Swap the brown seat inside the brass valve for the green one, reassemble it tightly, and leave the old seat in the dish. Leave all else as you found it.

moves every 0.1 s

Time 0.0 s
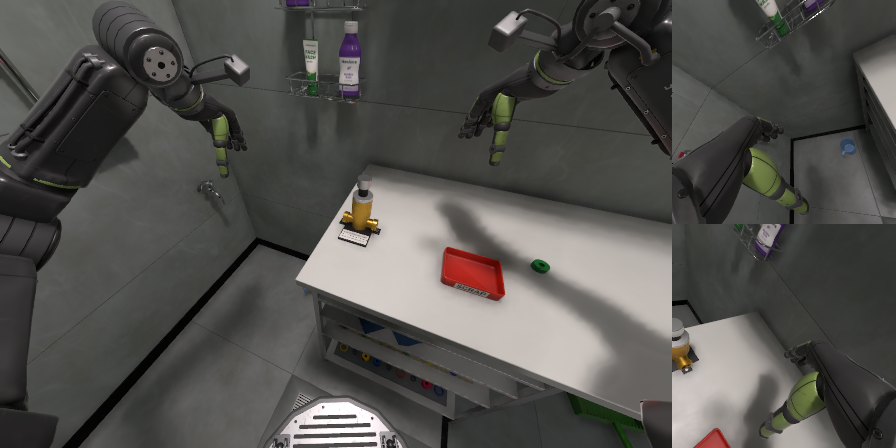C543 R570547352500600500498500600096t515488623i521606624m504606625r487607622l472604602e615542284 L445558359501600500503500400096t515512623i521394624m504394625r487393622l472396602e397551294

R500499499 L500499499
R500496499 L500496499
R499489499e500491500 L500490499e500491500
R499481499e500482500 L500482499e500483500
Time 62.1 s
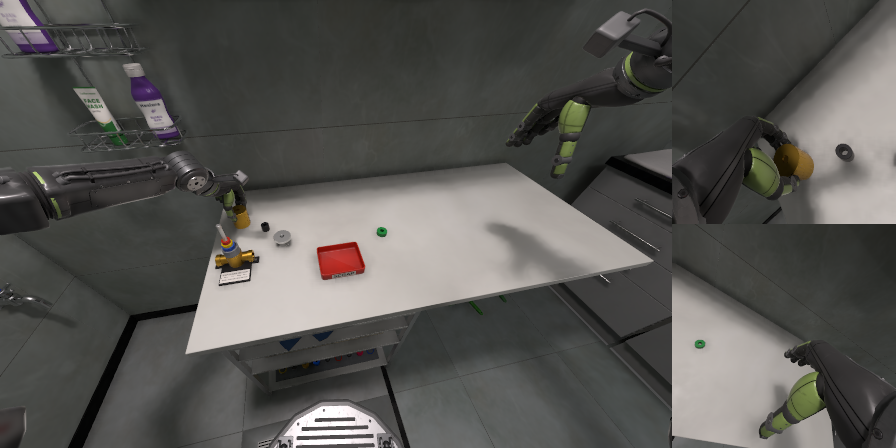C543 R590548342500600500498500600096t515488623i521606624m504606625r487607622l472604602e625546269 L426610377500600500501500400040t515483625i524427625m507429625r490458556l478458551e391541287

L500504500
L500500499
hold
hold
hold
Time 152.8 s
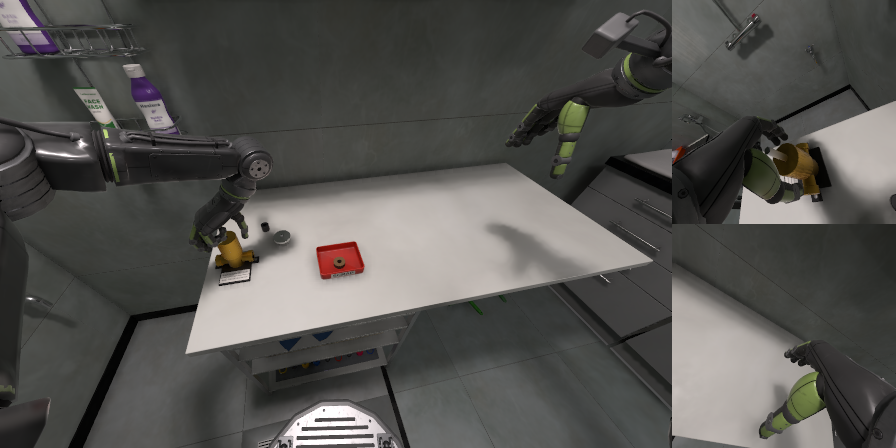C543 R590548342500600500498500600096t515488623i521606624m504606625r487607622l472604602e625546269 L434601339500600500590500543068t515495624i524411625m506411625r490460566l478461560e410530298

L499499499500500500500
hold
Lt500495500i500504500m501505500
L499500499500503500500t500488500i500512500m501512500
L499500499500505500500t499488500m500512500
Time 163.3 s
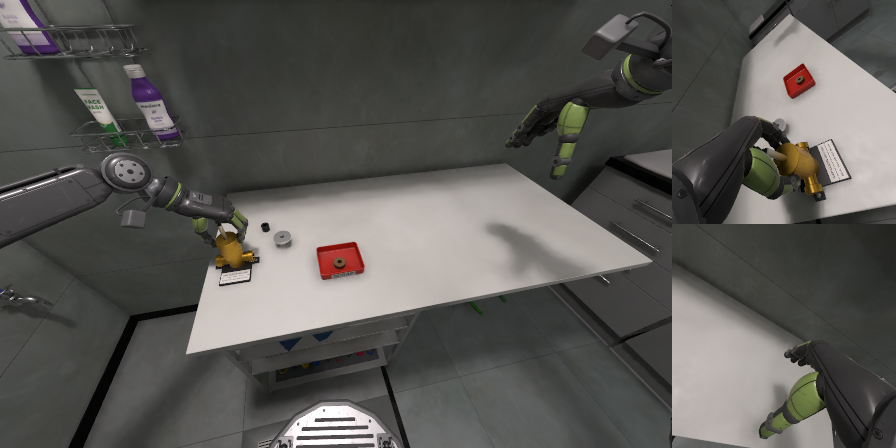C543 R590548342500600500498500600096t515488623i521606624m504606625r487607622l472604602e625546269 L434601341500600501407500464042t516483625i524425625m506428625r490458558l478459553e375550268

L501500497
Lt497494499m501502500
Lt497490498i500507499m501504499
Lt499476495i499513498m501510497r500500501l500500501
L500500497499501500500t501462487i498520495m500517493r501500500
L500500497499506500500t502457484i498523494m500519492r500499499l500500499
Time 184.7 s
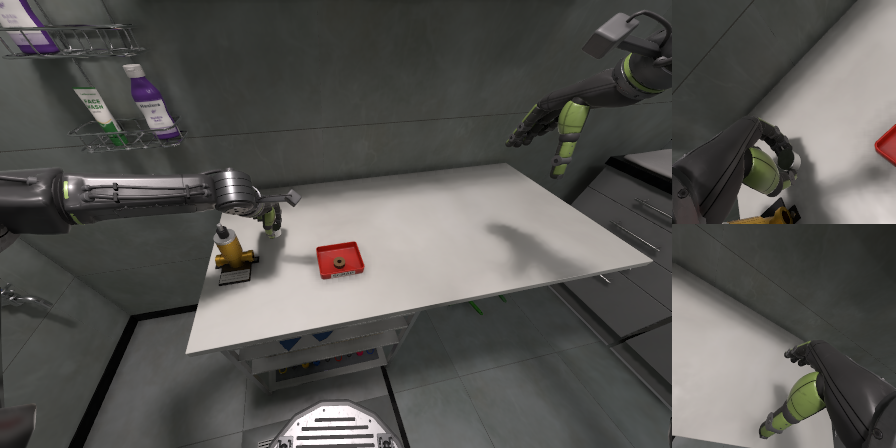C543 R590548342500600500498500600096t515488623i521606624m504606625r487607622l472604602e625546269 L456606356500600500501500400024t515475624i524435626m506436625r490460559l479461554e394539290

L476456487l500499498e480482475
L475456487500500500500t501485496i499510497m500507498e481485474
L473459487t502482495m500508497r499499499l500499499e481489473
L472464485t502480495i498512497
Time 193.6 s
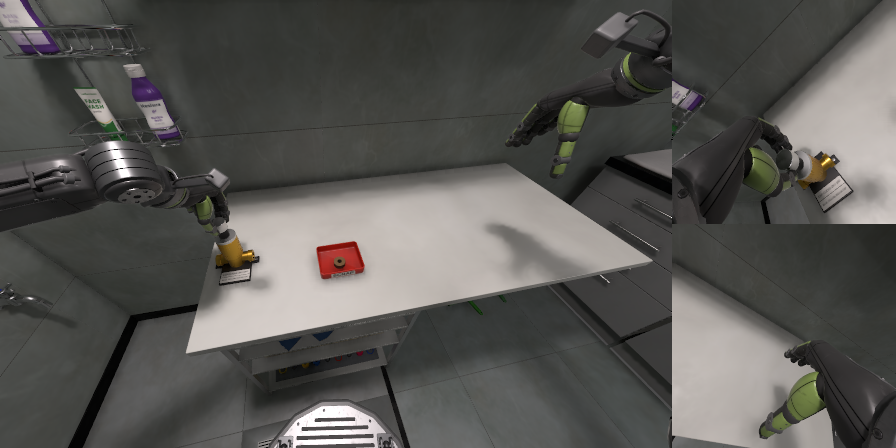C543 R590548342500600500498500600096t515488623i521606624m504606625r487607622l472604602e625546270 L434588340500600502506502400027t515476624i524434626m507434625r490460564l478461558e376537266

L500495499
L500494499
hold
L500495499
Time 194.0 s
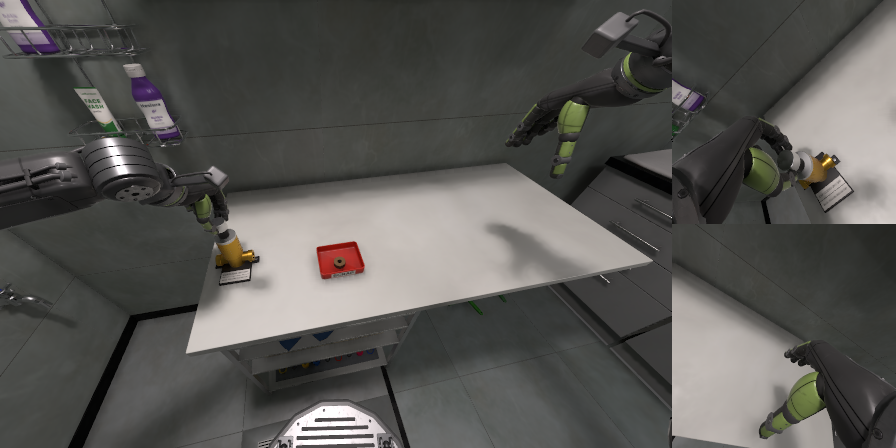C543 R590548342500600500498500600096t515488623i521606624m504606625r487607622l472604602e625546270 L434587340500600502506502400027t515476624i524434626m507434626r490460564l478461558e376537265

hold
hold
hold
L500499499500498500500i500501500
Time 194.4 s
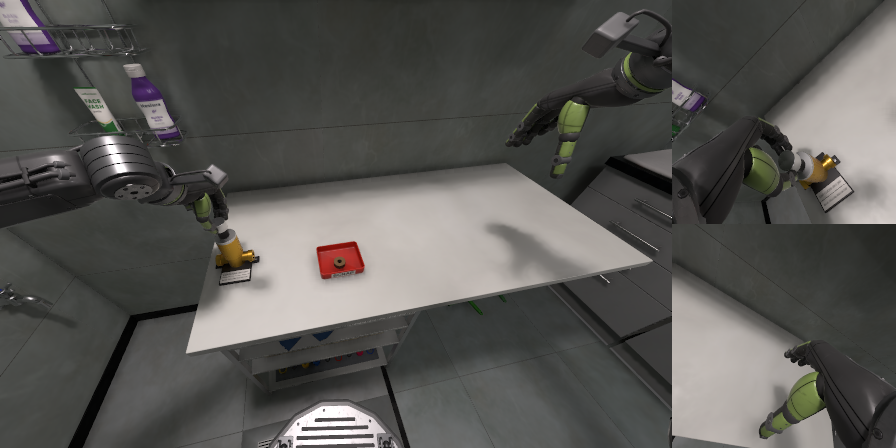C543 R590548342500600500498500600096t515488623i521606624m504606625r487607622l472604602e625546270 L434586340500600502507502400027t515476624i524434626m507434626r490460564l478461558e376536265

L500498499500496500500t500499500m500501500
L500498499500497500500t500502500i500498500m500498500
L500497499500498500500t500504500i500496500m500496500
L500493499t500507500i500491500m500492500
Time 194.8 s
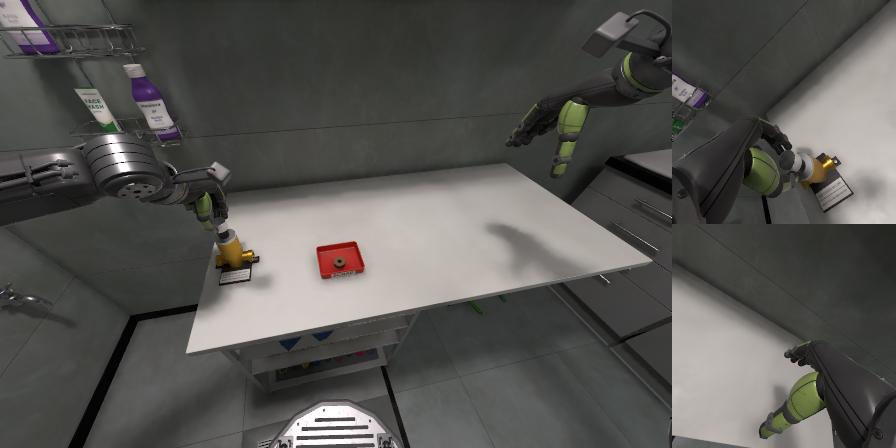C543 R590548342500600500498500600096t515488623i521606624m504606625r487607622l472604602e625546270 L434585340500600502511502401033t515479624i524431626m507431626r490460564l478461558e376536266

L499488498t500517500i500481500m500481500r500500501l500500501
L498487495t500516500i500481500m500481500r500500502
L495487491499501500500i500487499
L492484482l501500501
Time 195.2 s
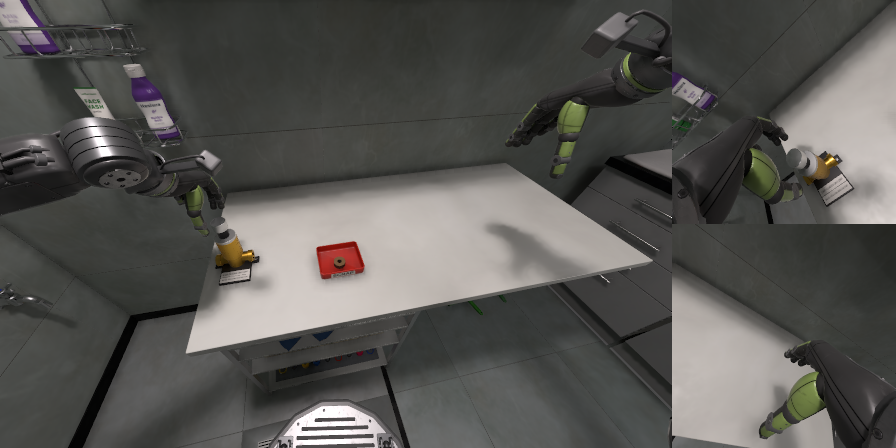C543 R590548342500600500498500600096t515488623i521606624m504606625r487607622l472604602e625546270 L432580337500600501510501401069t515495624i524411626m507411626r490460566l478461559e376535264

L489479474499502500500
L487478470
L487480470500502500500
L490486477500502500500
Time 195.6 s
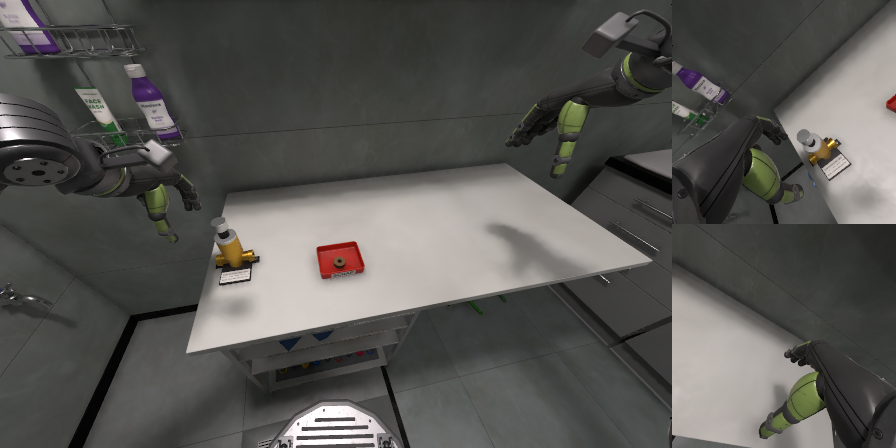C543 R590548342500600500498500600096t515488623i521606624m504606625r487607622l472604602e625546270 L427571325500600501507501400070t515496624i524410625m507410626r490460566l479461559e371538254

L494491485
L497495493499501500500
hold
hold
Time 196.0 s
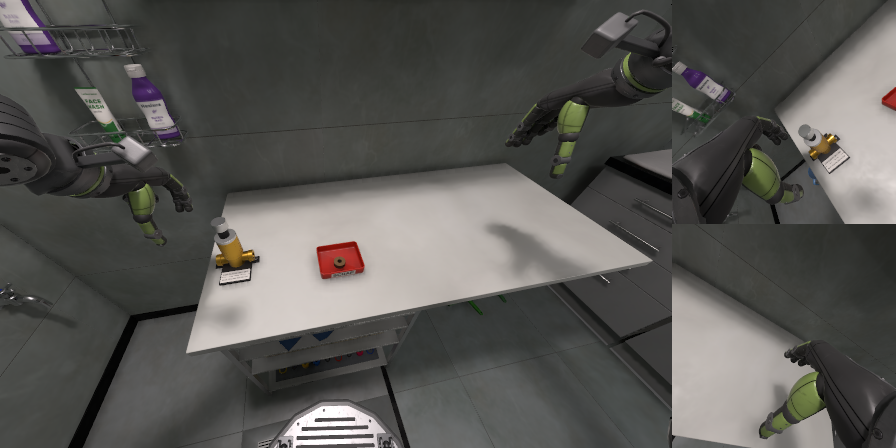C543 R590548342500600500498500600096t515488623i521606624m504606625r487607622l472604602e625546270 L426570322500600500506500400070t515496624i524410625m507410626r490460566l479461559e370539250

hold
L500500499
hold
hold
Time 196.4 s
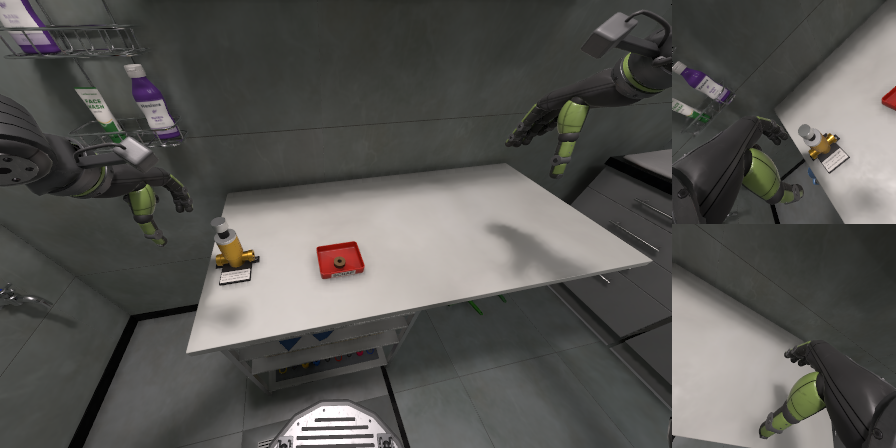C543 R590548342500600500498500600096t515488623i521606624m504606625r487607622l472604602e625546270 L426570322500600500506500400070t515496624i524410625m507410626r490460566l479461559e370539251

hold
hold
hold
hold
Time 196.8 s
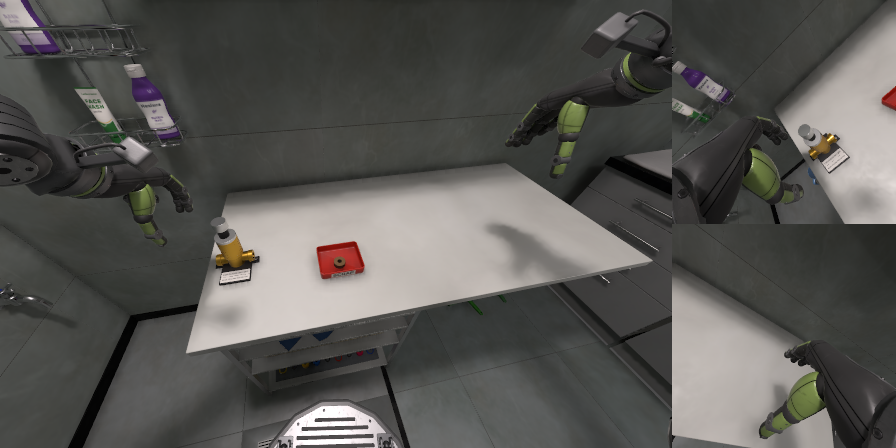C543 R590548342500600500498500600096t515488623i521606624m504606625r487607622l472604602e625546270 L426570322500600500506500400070t515496624i524410625m507410626r490460566l479461559e370539251

done
